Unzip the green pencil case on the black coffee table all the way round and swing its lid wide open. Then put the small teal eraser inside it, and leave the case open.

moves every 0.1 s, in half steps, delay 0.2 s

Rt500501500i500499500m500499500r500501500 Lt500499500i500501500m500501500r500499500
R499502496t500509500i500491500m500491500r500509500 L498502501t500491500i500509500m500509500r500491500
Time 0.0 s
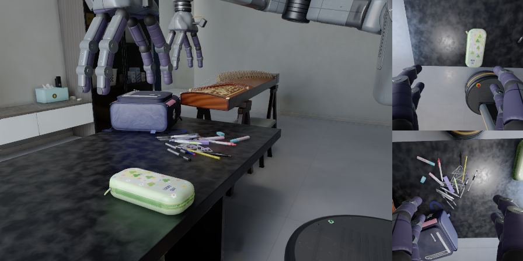C514 R489507520500600500451500413151t522413676i522587676m478587676r478413676e596456535 L470509387500600500549500587151t522588676i522412676m478412676r478588676e536460302

R499506488500498500500t500512500i500488500m500488500r500512500 L497506502500498500500t500488500i500512500m500512500r500488500
R499512476501496502500t500511500i500489500m500489500r500511500 L494512505502494499500t500489500i500511500m500511500r500489500
R497520462502494503500t500508499i500490499m500490499r500510499 L492518509500490497500t500492500i500511500m500511500r500489500
R497528450501494504500t500505500i500489500m500489500r500511500 L487526512500488497500t500495500i500511500m500511500r500489500
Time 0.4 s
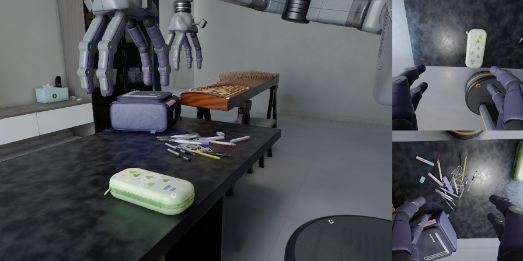C514 R489508518500600500452500412135t522423676i522577676m478577676r478423676e596456535 L470510387500600500548500588136t522578676i522423676m478423676r478578676e536460302

R496534438501492504500t500505500i500489500m500489500r500511500 L482532513502486496500t500495500i500511500m500511500r500489500
R496538431501490504500t500506500i500488500m500488500r500512500e491510494 L481534514502484496500t500494500i500511500m500511500r500489500
R496538428501490504500t500508500i500489500m500489500r500511500e488508491 L479536516503482498500t500493500i500511500m500511500r500489500e484502515
R497538430501490504500t500508500i500489500m500489500r500511500e488510491 L480538517503482498500t500492500i500511500m500511500r500489500
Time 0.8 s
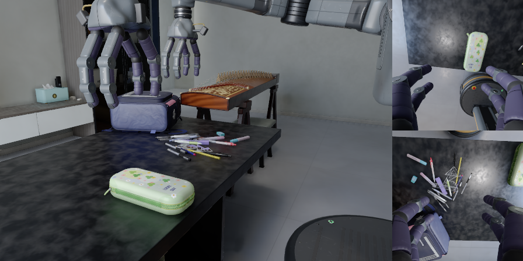C514 R488514506497600501457500410115t522430676i522565676m478565676r478435676e595459535 L467517390503600501539498592115t522570676i522435676m478435676r478565676e533458304

R496540428499490506500t500508500i500488500m500488500r500512500 L479538516500482497500t500492500i500511500m500511500r500489500
R496540428500490507500t500509500i500488500m500488500r500512500 L479534516500482497500t500491500i500512500m500512500r500488500
R496538431502490506500t500509500i500488500m500488500r500512500 L482536516503484498500t500491500i500512500m500512500r500488500
R494538429502490506500t500509500i500488500m500488500r500512500 L481536514503484498500t500491500i500512500m500512500r500488500
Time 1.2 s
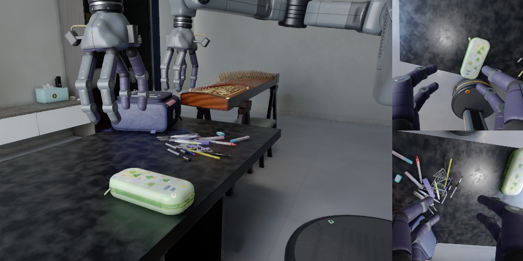C514 R487523489493600502464499407091t522440676i522551676m478551676r478449676e592461532 L462525393506600502525496597093t522560676i522448676m478448676r478552676e529458309

R495540426500490507500t500509500i500488500m500488500r500512500e482510483 L481536514502482499500t500491500i500512500m500512500r500488500
R496540428500490507500t500511500i500488500m500488500r500512500 L482538516502482499500t500489500i500512500m500512500r500488500
R497538430500490507500t500512500i500495500m500495500r500505500 L482536516503482498500t500488500i500513500m500513500r500488500
R496538428500490507500t500512500i500494500m500494500r500506500 L481536514503482498500t500488500i500513500m500513500r500487500
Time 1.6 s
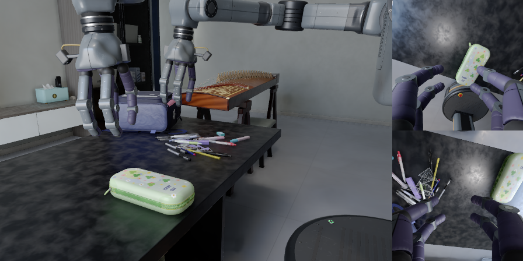C514 R486532473488599503471499404066t522452676i522537676m478537676r478463676e587464529 L458534397508600505512494599067t522549676i522462676m478462676r478538676e526457313

R496538428500490507500t500512500 L479536516503482498500t500488500i500511500m500511500r500489500
R496538428500488507500t500504499i500492498m500492498r500508498e479512476 L480538517503482498500t500487500i500506500m500506500r500494500e485496524
R496538431500490510500t500515496i500476492m500476492r500524492 L482538516502484499500t500487500i500504500m500504500r500496500
R496538431500490510500t500504499i500495499m500495499r500505499 L479534516502482499500t500495499i500508498m500508498r500492498
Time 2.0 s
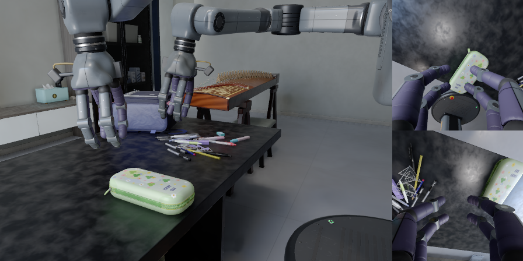C514 R485541457483598502479499402044t522467676i522530676m478530676r478470676e582468523 L453542401510599508498492600038t522534676i522476676m478476676r478524676e522457318

R496540428502490509500t500513497i500487496m500487496r500513496 L480536517503482498500t500486495i500522491m500522491r500477491
R496538428502490509500t500496502i500513504m500513504r500487504 L480538517504482499500t500496499i500504499m500504499r500496499
R497540430500490510500e476516465 L481536514504482499500t500489497i500510496m500510496r500490496
R496538428500490510500e480514463 L482534516504482499500t500503503i500487505m500488505r500513505e496504511
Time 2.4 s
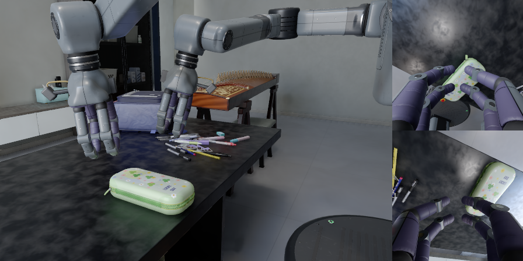C514 R483550441476597502487498401020t522477673i522516672m478516672r478484672e577472516 L449551405510599511484491598010t522520674i522490672m478490672r478510672e518458324

R496534428500488510500i500506501m500506501e480516460 L480536517504482499500m500490503r500510503e487510522
R497528430501488512500 L482538516503480498500e486510525
R497522432501490512500 L482536516503480498500i500495501
R495512436501490512500 L484532515504482499500t500501500
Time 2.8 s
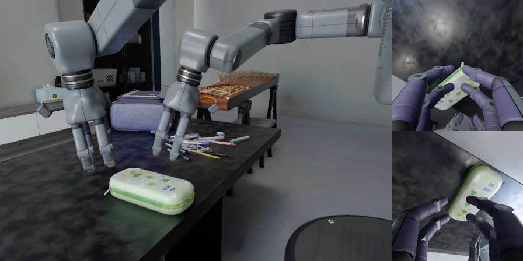C514 R482558425469595500496499400038t522471676i522528676m478528676r478472676e572475507 L444559408510598515470488595019t522520676i522482676m478482675r478518675e515460329

R494504439500492510500 L484532512504484499500
R498502454500494507500 L487524510503488500500
R500500473501496504500 L493514508503494500500
R500498487500498503500 L495504504500496500500
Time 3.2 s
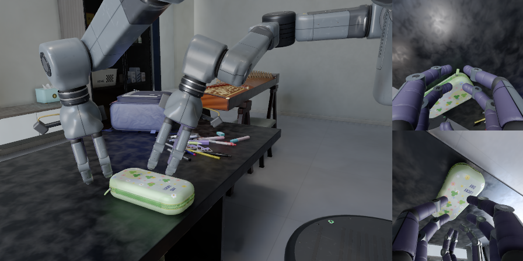C514 R481560411462593499503500400039t522471676i522529676m478529676r478472676e569478499 L441566411509598519457487589023t522521676i522479676m478479676r478521676e513462334

R501498494 L498502501500498500500
R500500497
hold
hold
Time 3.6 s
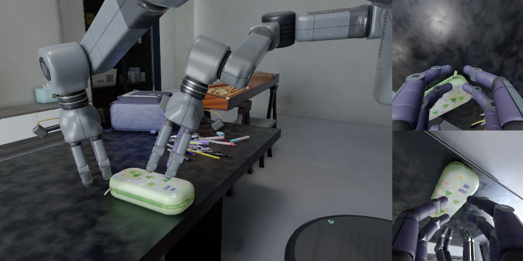C514 R481560408461592498504500400039t522471676i522529676m478529676r478472676e568478496 L440568412509598520455486588023t522521676i522479676m478479676r478521676e512463335

L500500500
R498506501 L500506500
R500514500 L500514500497498500500
R500524500 L500524500
R500530500 L500532503496498498500
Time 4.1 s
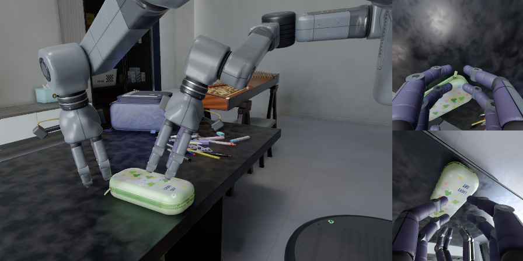C514 R481561408461592498504500400039t522471676i522529676m478529676r478472676e568479496 L440568412509598520455486588023t522521676i522479676m478479676r478521676e512464335

R500528500 L500534503494496499500e489506526
R500520500 L501532502494496499500
R500514500e499500496 L501528502494500499500
R501520502r500499500 L500526500492502499500
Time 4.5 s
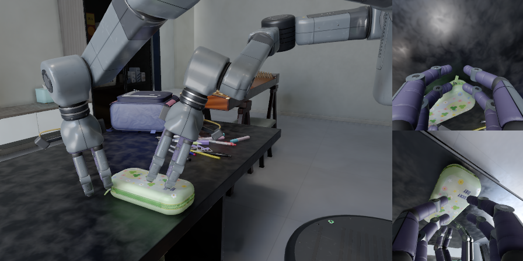C514 R481567408461592498504500400039t522471676i522529676m478529676r478472676e568482495 L440575412510598517453490588023t522521676i522479676m478479676r478521676e510465339

R501524502 L500520503490502500500
R501528502t500502500i500498500m500497499r500503499 L498514504491504502500
Rt500505499i500491499m500491498r500510498 L498508504496506501500
Rt500510498i500485497m500484496r500516496 L496504505498510501500
